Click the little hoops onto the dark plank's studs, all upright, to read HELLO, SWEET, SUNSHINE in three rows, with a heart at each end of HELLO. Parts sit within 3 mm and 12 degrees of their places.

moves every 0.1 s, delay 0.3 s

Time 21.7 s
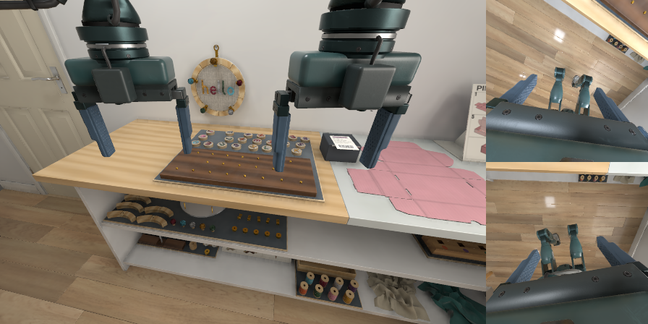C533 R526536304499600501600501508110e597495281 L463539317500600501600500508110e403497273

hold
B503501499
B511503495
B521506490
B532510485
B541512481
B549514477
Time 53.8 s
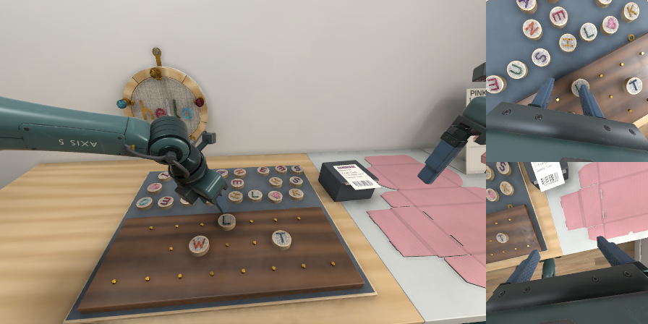C533 R588549316499599515600500508110e631531257 L484586340521593531583500445049e407516291

L514504544497487502500
L513506542497487502500
L511507535497488501500
L508507525497490501500
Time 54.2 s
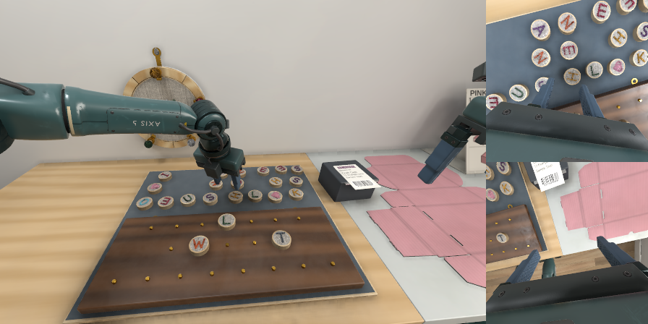C533 R588549316499599515600500508110e631531257 L490586360512595529593500463049e425519299

L504505513499494500500
hold
L499500501501499500500
hold
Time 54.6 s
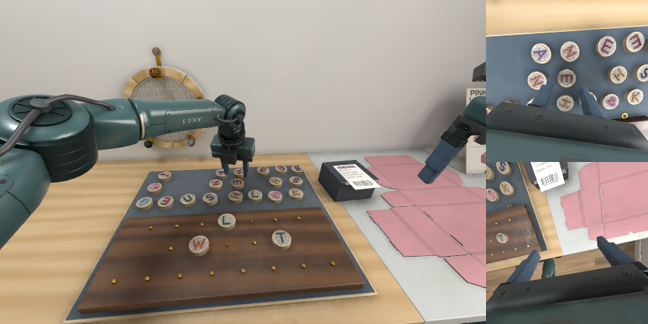C533 R588549316499599515600500508110e631531257 L495589374505597525598500480049e444528304

hold
hold
hold
L499512500
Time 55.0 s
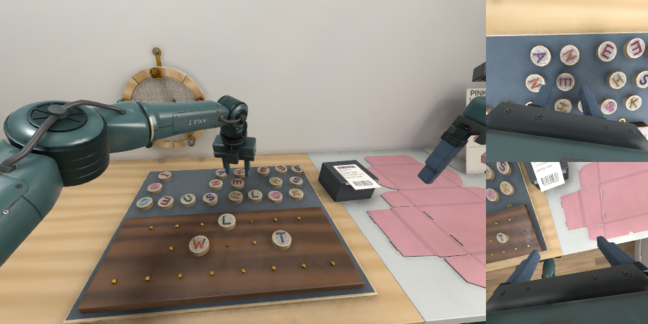C533 R588549316499599515600500508110e631531257 L496589376505597525598500482049e445529304

L499524500
L499526500
L500520500500500500481
L500511500
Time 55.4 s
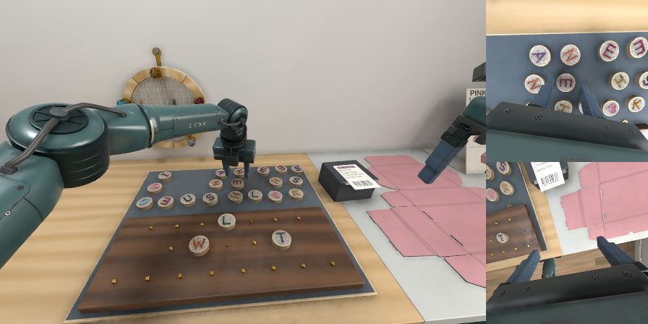C533 R588549316499599515600500508110e631531257 L495593376505597526598500482049e445530304

hold
hold
hold
hold
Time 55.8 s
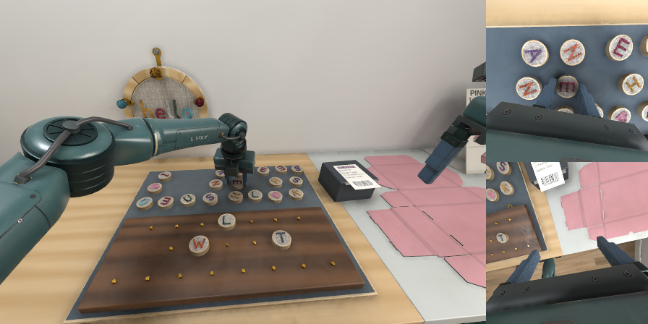C533 R589549316499599515600500508110e631531257 L495600376505597526598500482041e445534305

L500499500
L500486500
L499473499500499500500
L496469492500491500500
L492474484500482500500
L488482476500474500500e487471492
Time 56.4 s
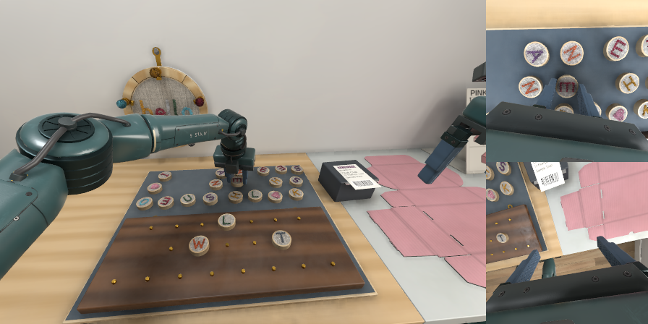C533 R589549316499599515600500508110e631531257 L495596375505597526598500483040e445533305

L484490470499467501500e488471490
L484496467499465501500
L484499467500465500500
L484499467500465500500
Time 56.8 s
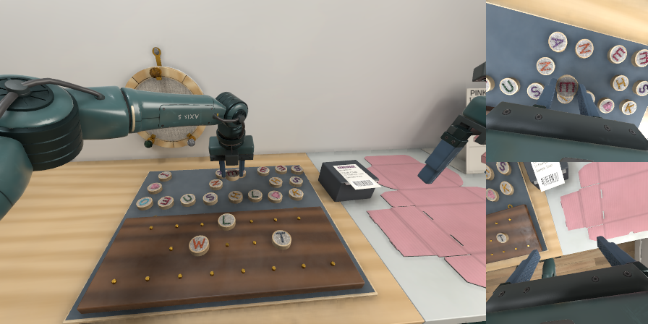C533 R589549316499599515600500508110e631531257 L491586367497596526599500514040e440522302

L483499466500464500500
L485500466500464500500e495483491
L484500466499464500500e496484491
L485500466499465500500
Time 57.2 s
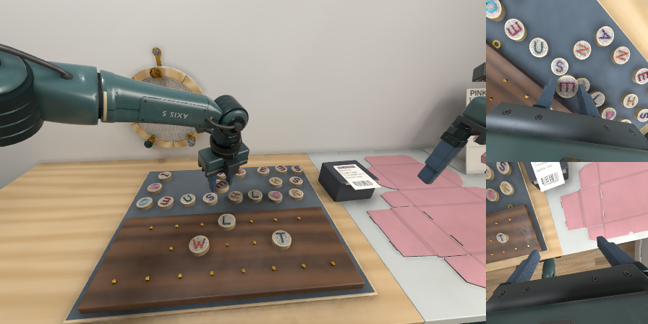C533 R589549316499599515600500508110e631531257 L484585352484597521578500562040e435513298

L486500467500466500500
L489500472500472501500
L492500480499480501500
L496500490499489500500
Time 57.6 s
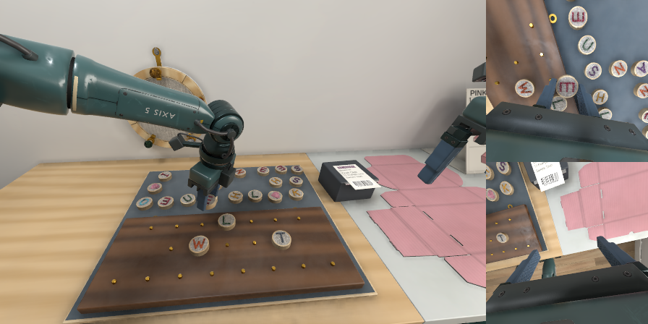C533 R589549316499599515600500508110e631531257 L477585337476597509536500593040e433506294

hold
hold
hold
hold
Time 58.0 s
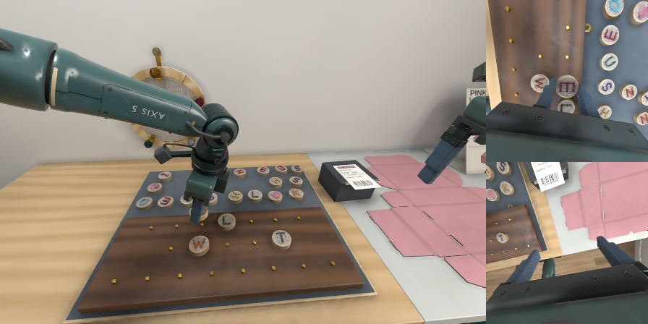C533 R589549316499599515600500508110e631531257 L474585330474597502511500599040e430503292

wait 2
L501510501
L502519502500499500500
L502519502
L501514501501500500500e505504503
L500511500e504502502
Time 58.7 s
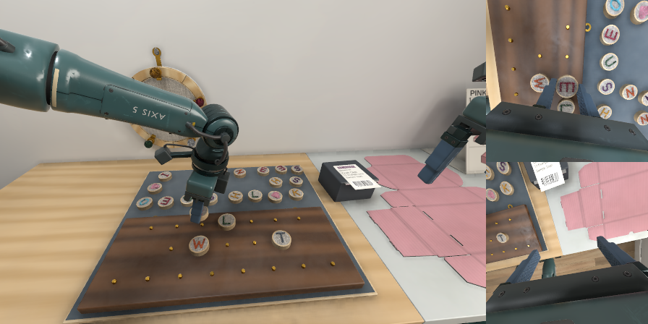C533 R588549316499599515600500508110e631531257 L475587330474597502511501599040e431503293

L500509500
L500510500
L500511500
L500511500
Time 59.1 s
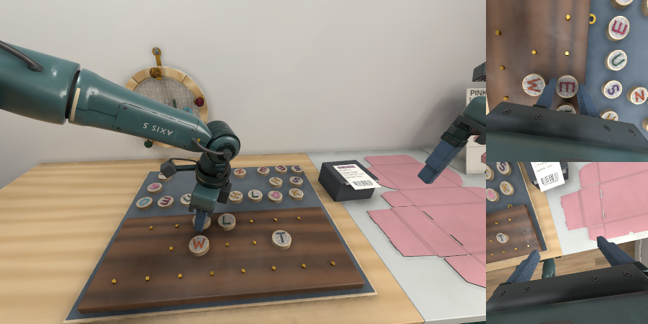C533 R588549316499599515600500508110e631531257 L475594331474597503510500599040e433506294

L500510500
L500504501
L500499501
L500498501
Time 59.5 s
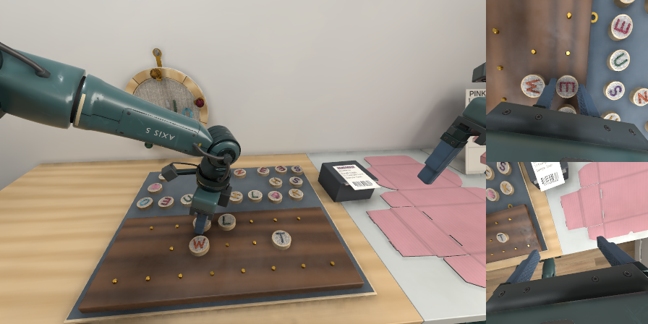C533 R588550316499599515600500508110e631531257 L475595331474596503510500599040e433507295

hold
L500497501
hold
L500497501500500500510
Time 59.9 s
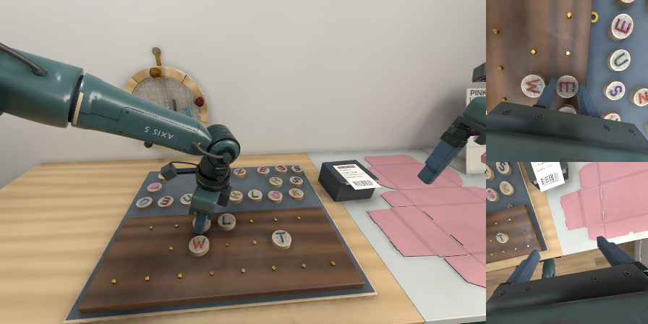C533 R589549316499599515600500508110e631531257 L475595331474597502510500599040e433507295

hold
hold
hold
L500499500
L500486500
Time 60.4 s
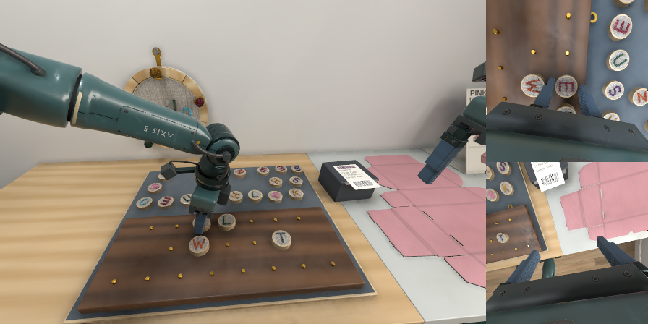C533 R588549316499599515600500508110e631531257 L475594331475597502510500599050e432507295

L499475501
L492480505500495498500
L483492512500490495500
L474499518500487493500
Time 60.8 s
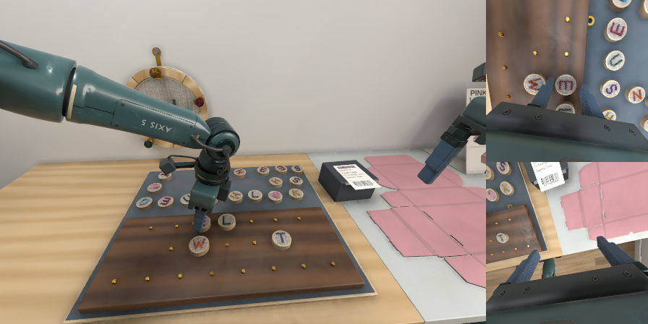C533 R588550316499599515600500508110e631531257 L475590331474597502510500599050e432506294

L469501522500485493500e470515500
L466500524500484493500e470517500
L467502525501485493500
L467505525502485493500
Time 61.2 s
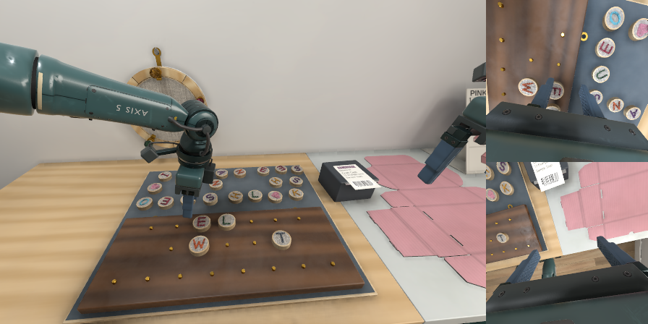C533 R589550316499599515600500508110e631531257 L466586337482598499494500600050e424505292

L468508524502485493500e476521499
L473508520502486494500e479520499
L482508514502489495500
L492504507502493497500
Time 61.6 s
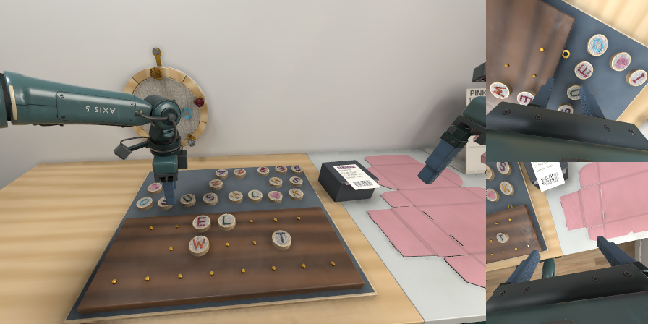C533 R588549316499599515600500508110e631531257 L452587348494600498471500596050e413512292

L497501502
hold
hold
hold
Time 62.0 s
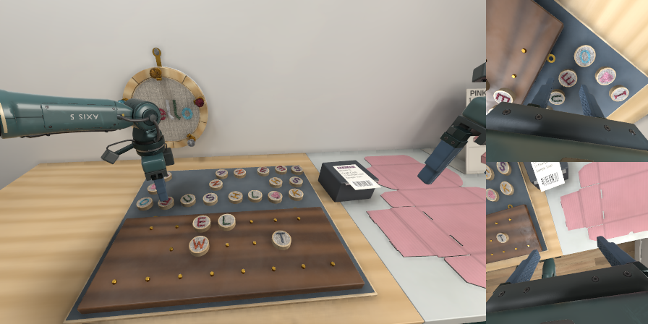C533 R589550316499599515600500508110e631531257 L445590353501600500458501591050e406518291

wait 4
L501500500
hold
hold
hold
L501513501
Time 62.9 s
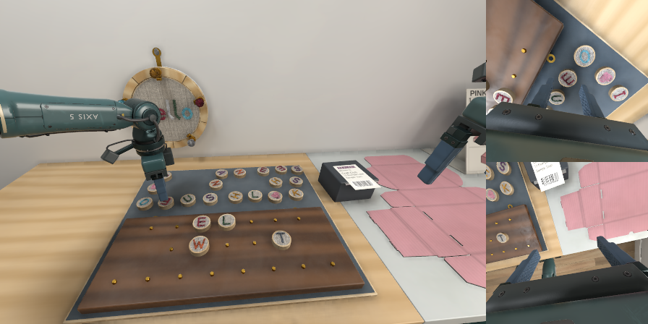C533 R589550316499599515600500508110e631531257 L445590353500600500458500591050e406518291

L502525502
L501526501
L500519500500500500480
L500510500
L500503500
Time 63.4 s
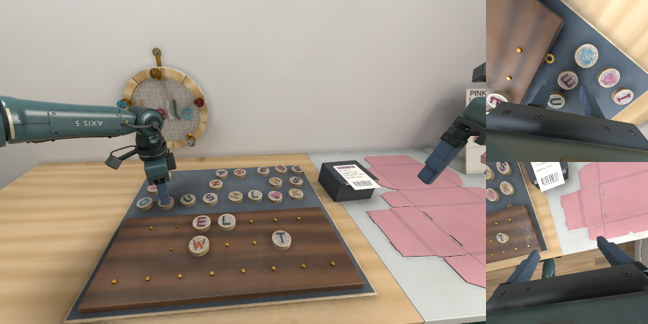C533 R588550316499599515600500508110e631531257 L446596353500600500458500591050e407521292

hold
hold
hold
L500498500
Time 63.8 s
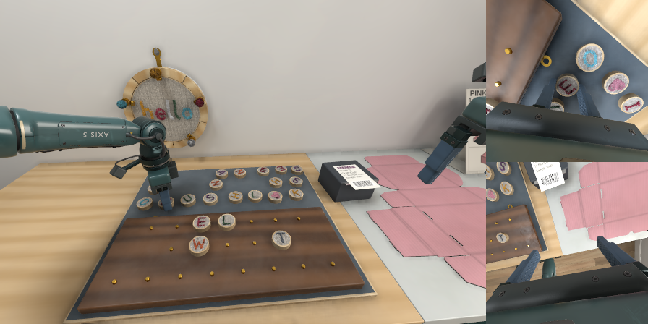C533 R588550316499599515600500508110e631531257 L445601354500600500458500591041e407523293

L500486500
L501473500500502500500
L505470497500509500500
L510474493500517500500
L516482489500526500500
L519490487500532500500e502493498
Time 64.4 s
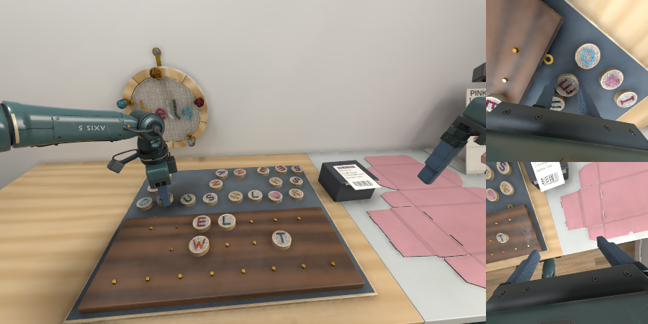C533 R589550316499599515600500508110e631531257 L446595353500600500459500591041e406521292

L520495486500534500500e503495499
L520498486500533500500e502499500
L520500486499533499500e503501502
L519501486499533499500
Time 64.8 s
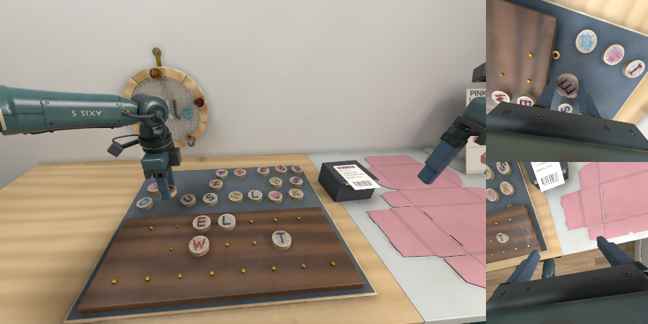C533 R589550316499599515600500508110e631531257 L452586349500600500495500600041e407517291

L520500486500534499500
L520500485500534500500
L520500485500534500500
L520500486500534500500
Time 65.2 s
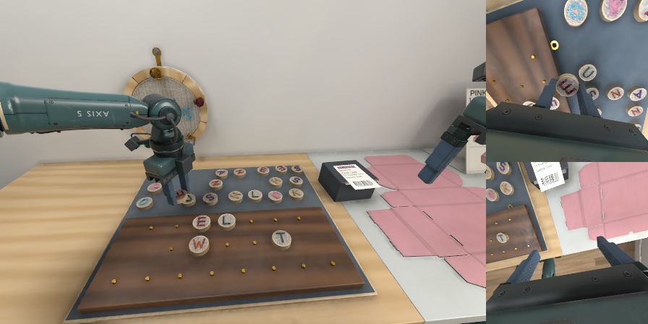C533 R588549316499599515600500508110e631531257 L461586343500600500544500590041e408517291

L519500486499533499500e507500504
L520500486499534499500
L520500486500534500500
L520500486500534500500
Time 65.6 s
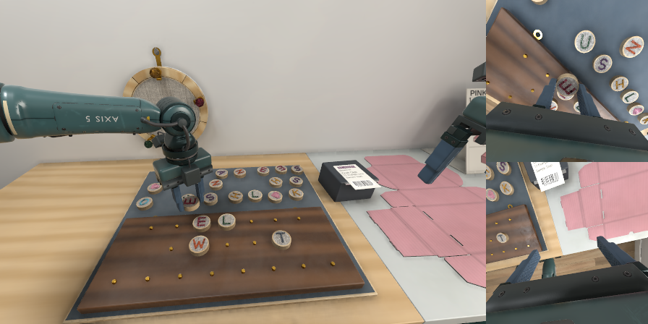C533 R588549316499599515600500508110e631531257 L470586337500600500583500555041e410518293

L520500486500534499500
L520500486500533499500
L520500486500534500500e511500504
L520500486500534500500
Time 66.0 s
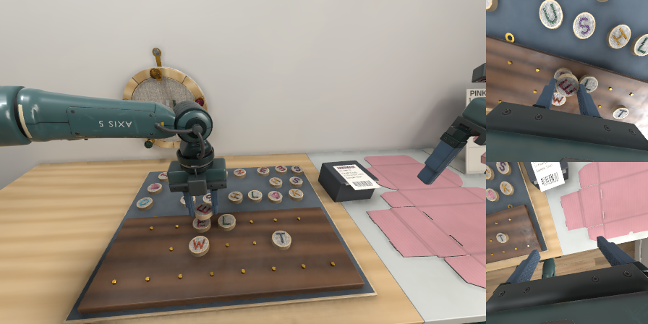C533 R589550316499599515600500508110e631531257 L478586330500600500600500506041e413519295

L519499486500533500500
L518500486500532500500
L516500488500527499500
L512500492500519499500
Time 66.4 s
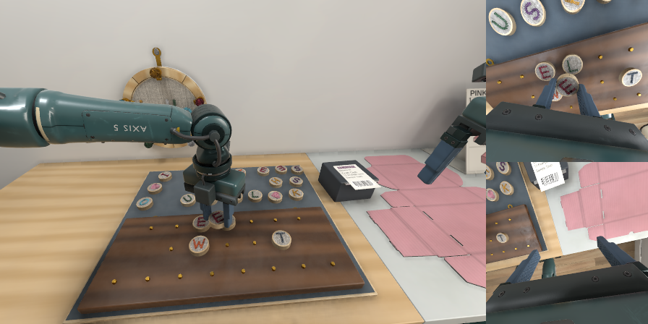C533 R588550316499599515600500508110e631531257 L487586324500600500590500456041e418520297

L506500497500510500500
L501500499
hold
L500500500500500500500
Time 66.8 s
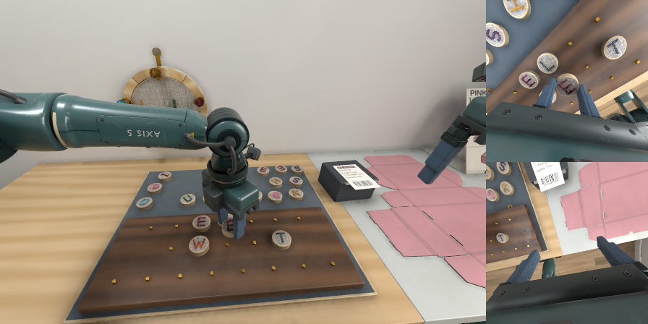C533 R588549316499599515600500508110e631531257 L494586319501600500566500425041e422521299

hold
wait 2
L493510496
L488519492e489505498
L491520494e492505499
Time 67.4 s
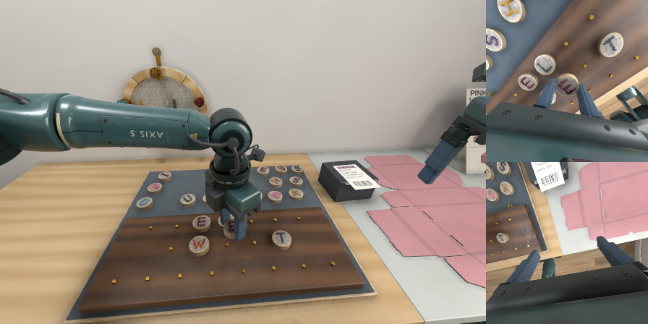C533 R588549316499599515600500508110e631531257 L495586319500600500563500423041e422522299

L497515498
L500511500
L500509500
L500510500
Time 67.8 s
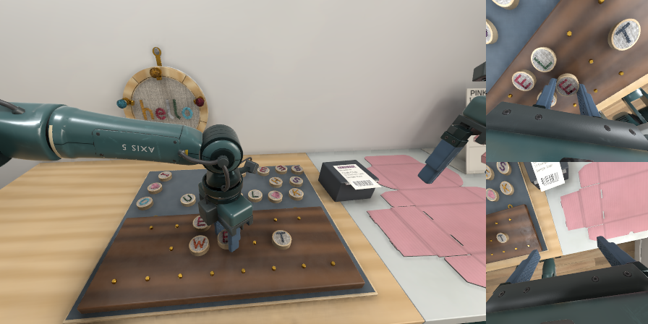C533 R589549316499599515600500508110e631531257 L491593317500600500563500423041e420523299

L500511500
L500511500
L500509500
L500502500
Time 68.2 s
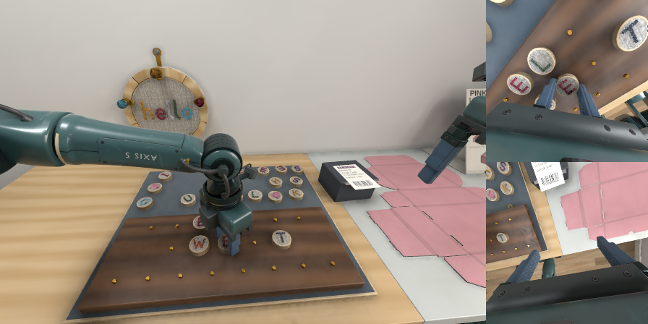C533 R588549316499599515600500508110e631531257 L491596317500600501563501423041e420525300

L500497500
L500496500
hold
hold
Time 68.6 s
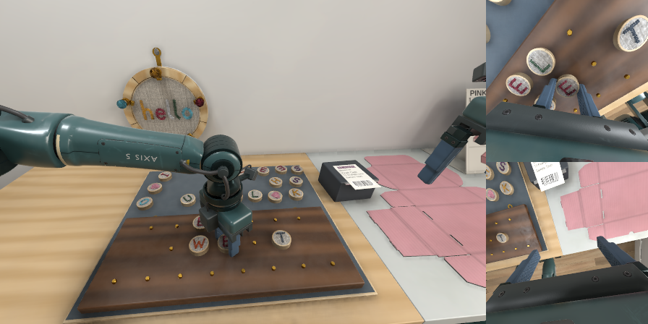C533 R589549316499599515600500508110e631531257 L491596317500600500563500423041e420525300

hold
L500498500
L500497500
L500501500
L500506500500500500510
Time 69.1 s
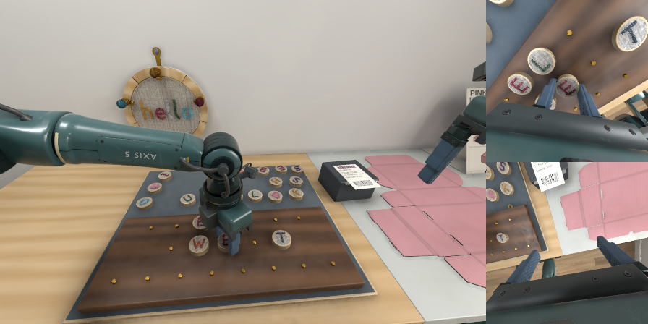C533 R588549316499599515600500508110e631531257 L491595317500600500563500423041e420525299

L500506499500500500509
hold
hold
L500498501
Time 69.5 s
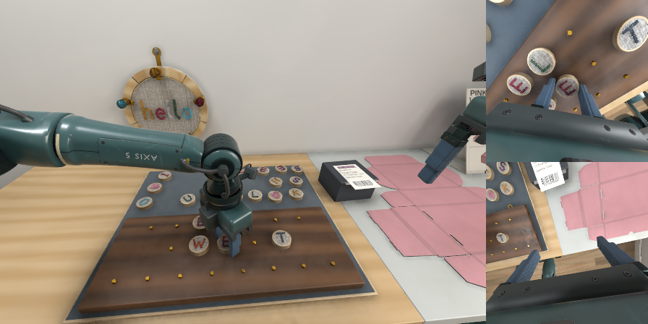C533 R588549316499599515600500508110e631531257 L491596317500600500563500423049e420525299

L501489501
L501481501
L501486500
hold
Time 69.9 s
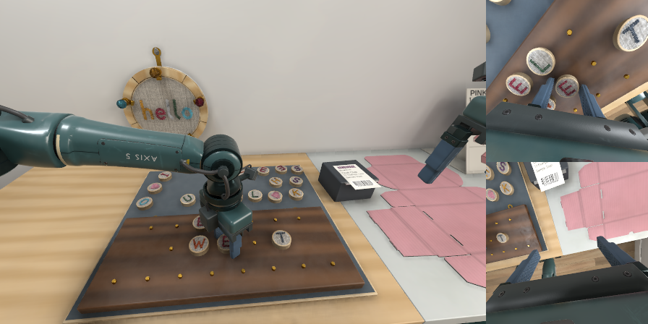C533 R588549316499599515600500508110e631531257 L491595317500600500563500423050e420526300

hold
L500500500500500500463
hold
hold
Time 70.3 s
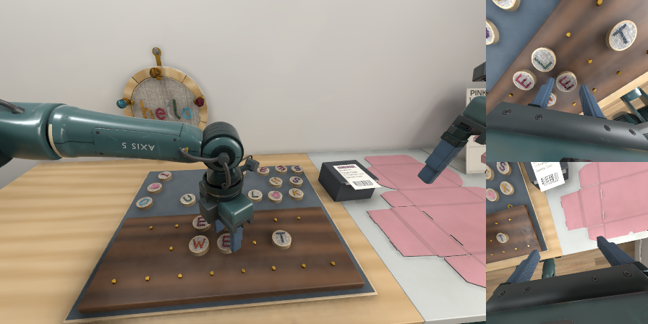C533 R589549316499599515600500508110e631531257 L492591317500600500563500423050e420523299

hold
hold
hold
L500501501
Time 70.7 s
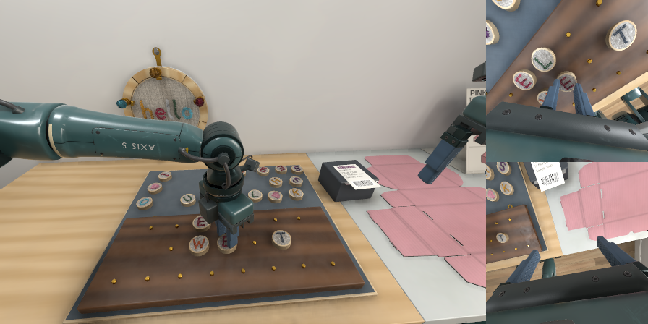C533 R589549316499599515600500508110e631531257 L492591317500600500563500423023e420523299

L500506501
L500511500
L500512499
L500512499
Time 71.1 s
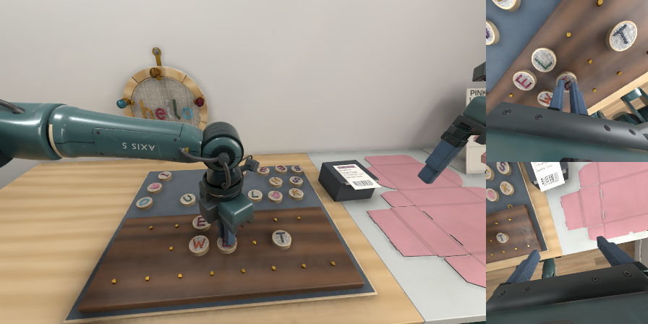C533 R588549316499599515600500508110e631531257 L492591317500600500563500423013e420523299

L500515499e502504502
L500517499
hold
L500515499
